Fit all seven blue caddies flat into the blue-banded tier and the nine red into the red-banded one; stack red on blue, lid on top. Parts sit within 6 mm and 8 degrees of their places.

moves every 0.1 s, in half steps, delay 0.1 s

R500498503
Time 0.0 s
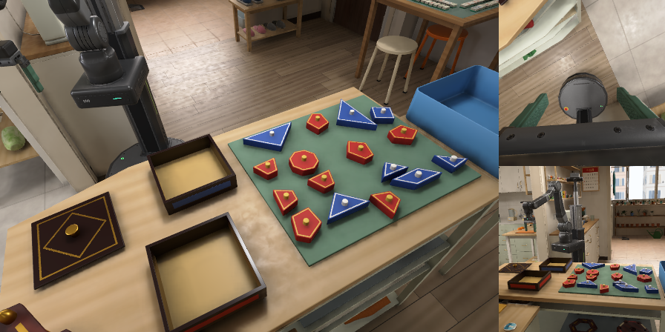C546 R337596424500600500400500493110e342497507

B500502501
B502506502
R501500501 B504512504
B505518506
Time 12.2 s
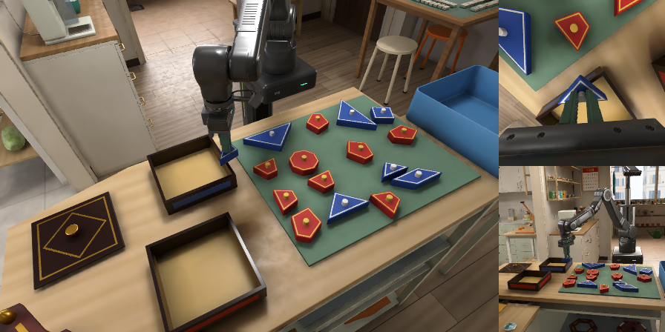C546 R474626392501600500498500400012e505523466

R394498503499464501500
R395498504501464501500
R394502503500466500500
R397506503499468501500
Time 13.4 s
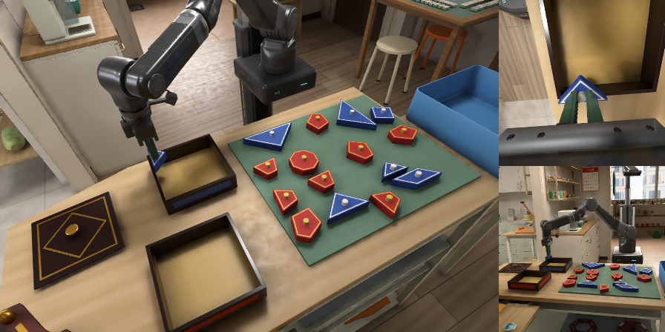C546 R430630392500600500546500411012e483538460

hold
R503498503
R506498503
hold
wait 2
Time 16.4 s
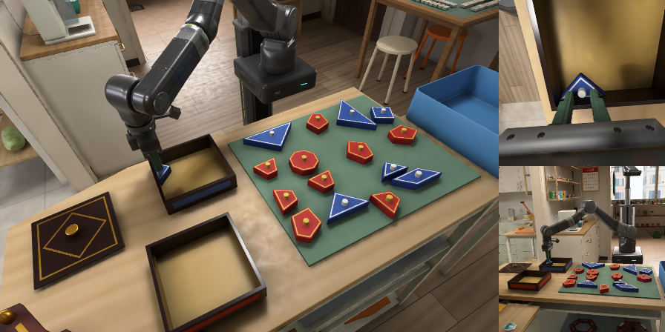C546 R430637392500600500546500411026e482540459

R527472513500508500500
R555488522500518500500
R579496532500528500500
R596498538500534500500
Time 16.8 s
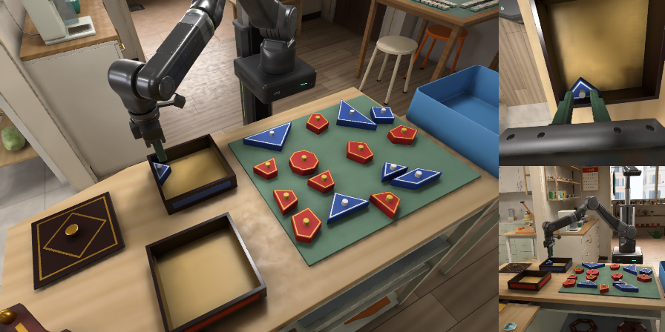C546 R438632395500600500536500407026e489531463

R601498541500536500500
R604498541500536500500
R604498541500536500500
R604498541500536500500
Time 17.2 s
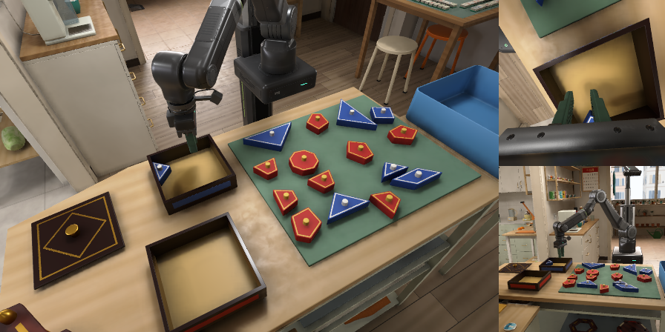C546 R461633404500600500509500400026e502520470

R603498542500536500500
R603498542500536500500
R604498541501536499500
R604498541501538499500
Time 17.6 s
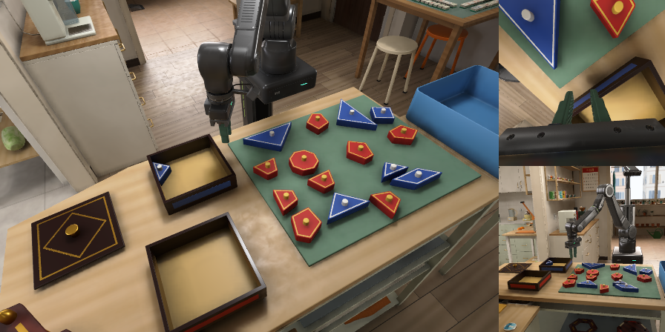C546 R484633412499600500482500402026e513512477

R604498541500538500500
R604498541499536499500
R603498542499536499500
R603498542501536499500
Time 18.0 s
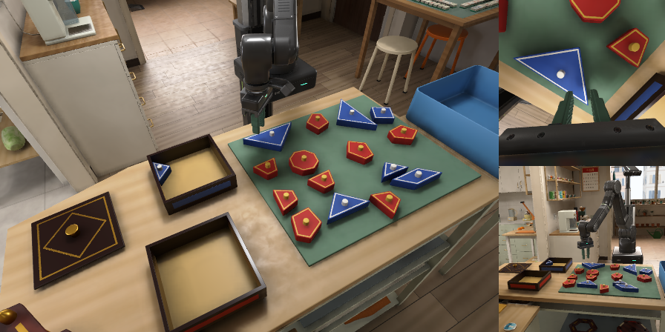C546 R507632421500600500455500411026e524507485

R604498541501536499500
R604498541500538500500
R603498542500538500500
R601498541499536499500
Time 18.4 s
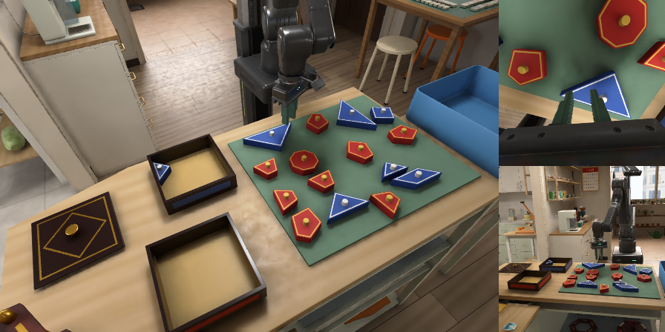C546 R530632430499600500432499427026e535504492

R603500539500536497500
R604500541501538499500
R603498539500538500500
R603498539499536499500
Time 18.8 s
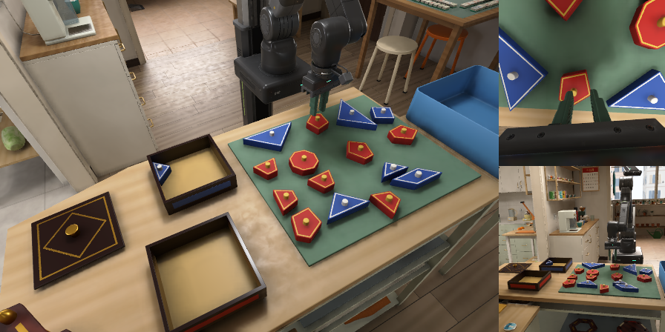C546 R553632439499600500414499449026e544503498

R600500539500536497500
R586506534501532499500
R568512526501524499500
R544514516501516499500
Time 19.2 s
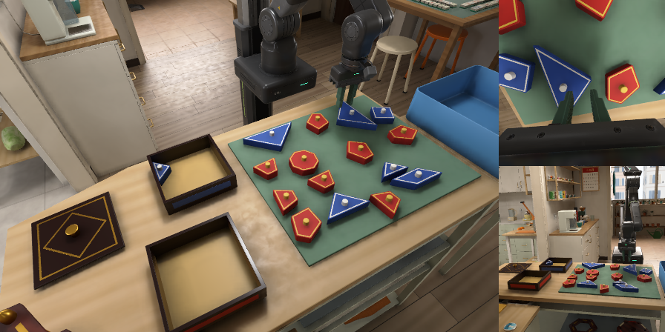C546 R573633447499600500404499472026e553504502

R523510509500508500500
R510506504499504499500
hold
hold
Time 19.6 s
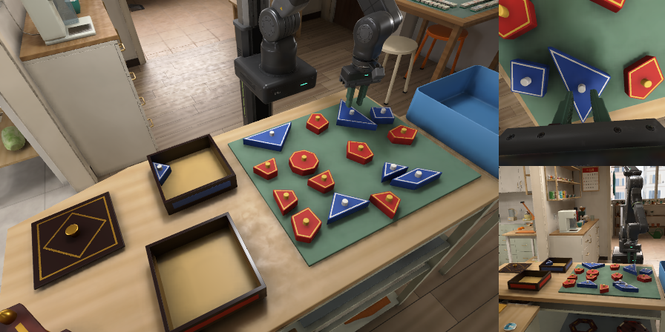C546 R578636448500600500402500478026e555504501

hold
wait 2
R496498499
hold
hold
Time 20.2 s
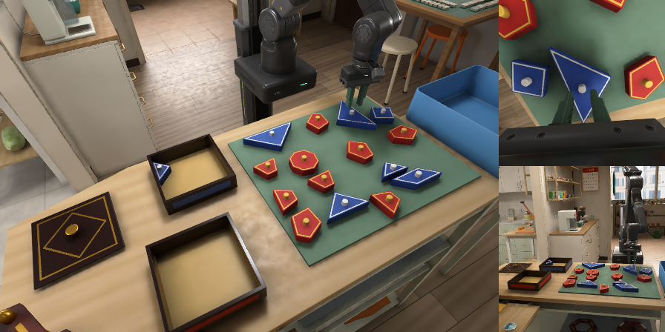C546 R577635448500600500402500478026e555504501

R499500501
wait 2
R499506501
R500514503
R500526503
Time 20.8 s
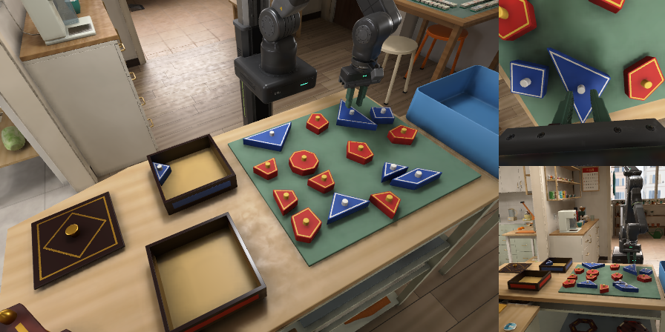C546 R577637448500600500402500478026e555505500

R499532501
R499526501
R499514501
R499506501
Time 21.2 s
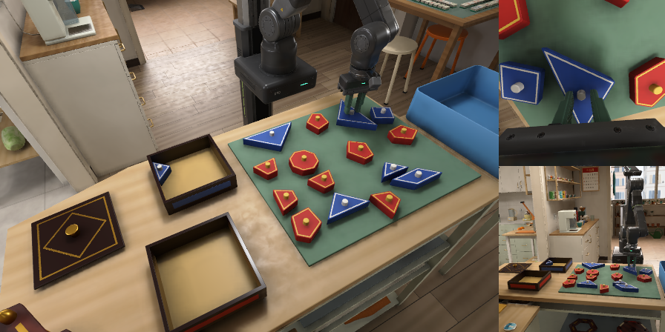C546 R578643448500600500402500478026e558508497

hold
hold
hold
R499498501501500499474
hold
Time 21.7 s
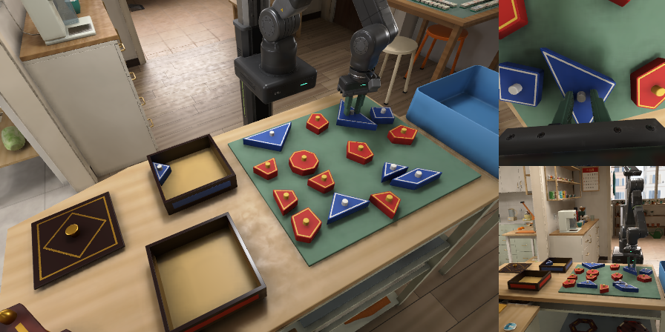C546 R577643448500600500402500478026e558508496

R499500501500500500500
hold
hold
hold
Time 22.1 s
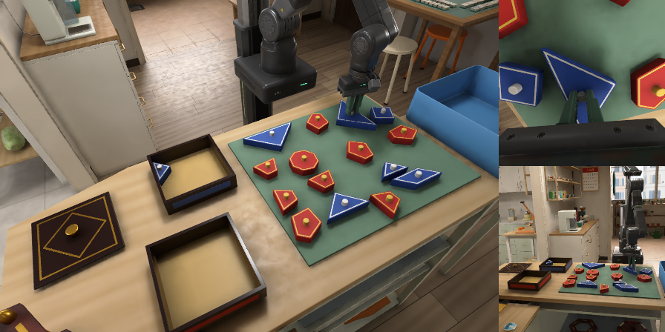C546 R577643448500600500403500478013e558508496

R499494501
R499486501
R499468501
R500450503
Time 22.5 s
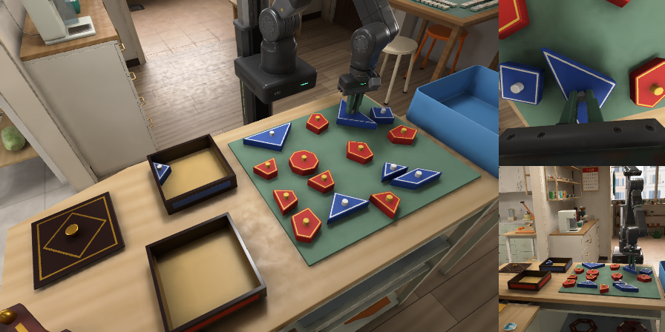C546 R577640448500600500403500478013e557506498

R494438500
R484438496
R463452485
R438470474
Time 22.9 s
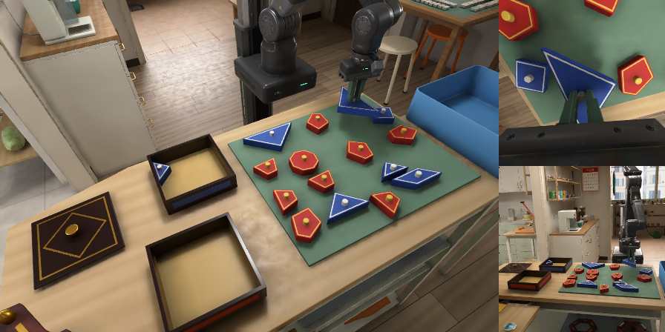C546 R574628446500600500403500478013e549502505

R420484464
R410494459
R407498459
R404498459
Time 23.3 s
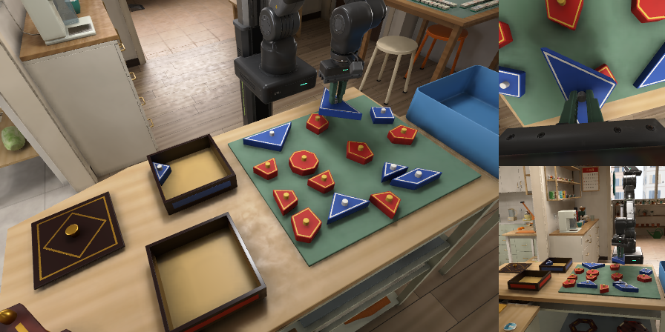C546 R555626438501600500403501478013e542501501

R404498459
R406500461
R406500461
R406498458
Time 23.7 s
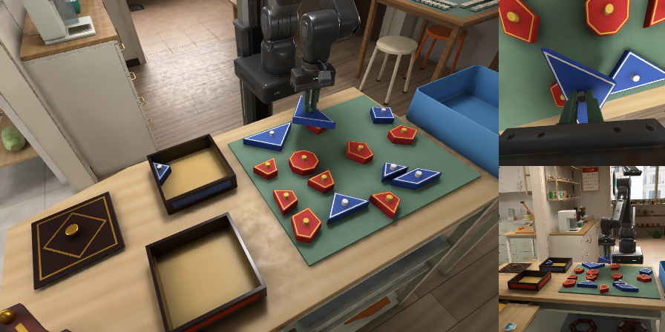C546 R534626428501600500403501478013e534503495

R407498459
R407498459
R407498459499502501500
R407498459
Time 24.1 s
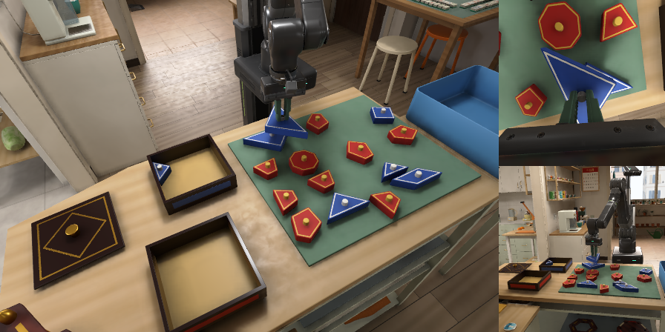C546 R513626419501600500402501478013e526506487

R409498461
R407498459
R409498461
R409498461
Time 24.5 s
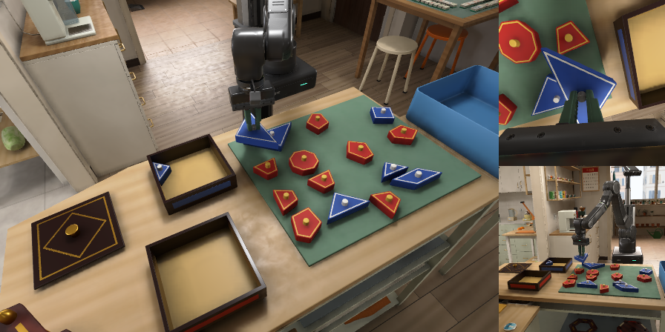C546 R493626409500600500402501478013e516511479

R409500461
R409502461
R416508465
R431514472
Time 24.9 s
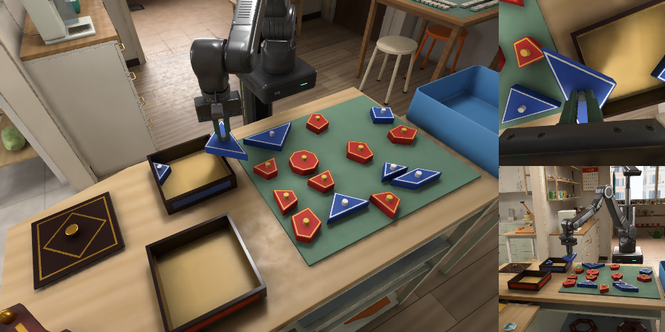C546 R472627400500600500402501478013e506519471

R452514480
R472508488
R486502497
hold
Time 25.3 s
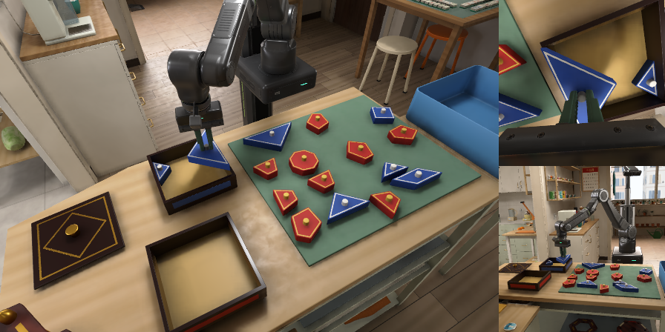C546 R465630397500600500402500479013e502523467

hold
hold
R501498501
hold
R503498503
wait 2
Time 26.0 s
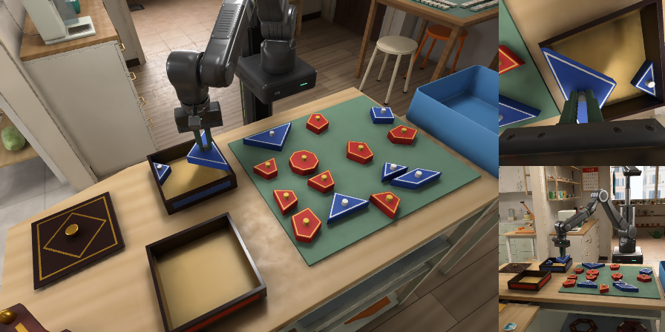C546 R465630397500600500402500479013e502523467

hold
R503506503
R503516503
R503524503
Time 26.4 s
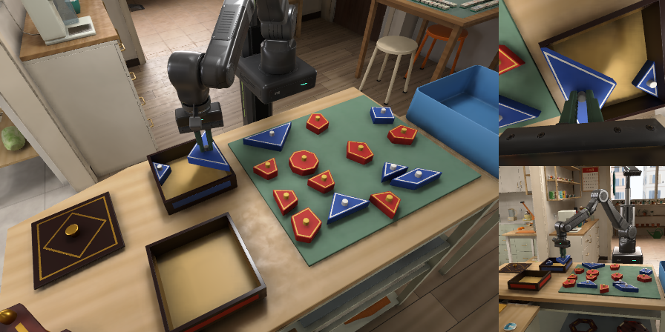C546 R465632397500600500402500479013e502524466

R501528504
R501532504
R501530504
R503526503
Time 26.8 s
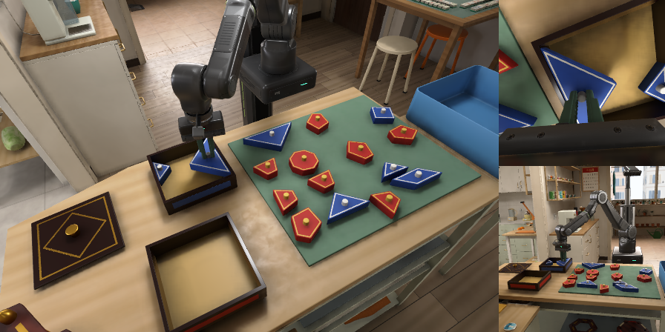C546 R465639397500600500402500479013e501526463

R503522503
R503516503
R501508504
R500502503
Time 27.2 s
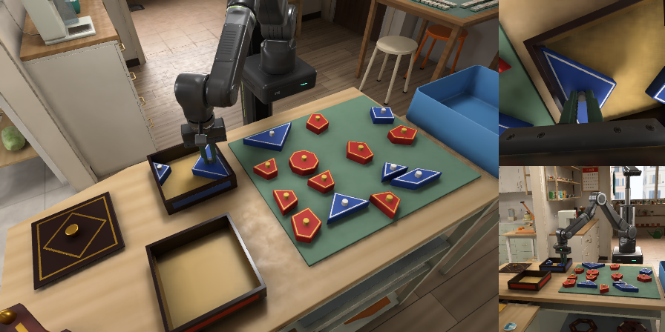C546 R466644397500600500402500479013e501528462

hold
hold
R501500501500502500513
hold
R501500501500500500500
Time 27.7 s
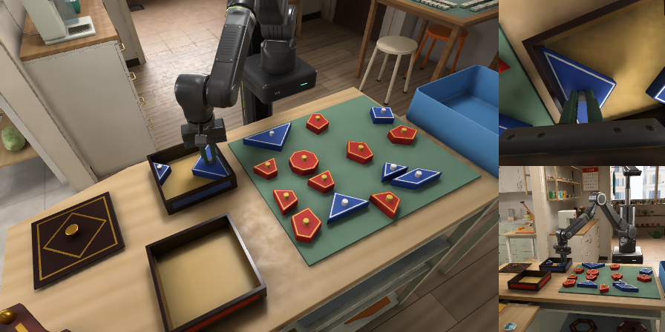C546 R466644397500600500402500479013e501528462

hold
hold
R501498504
R501492504
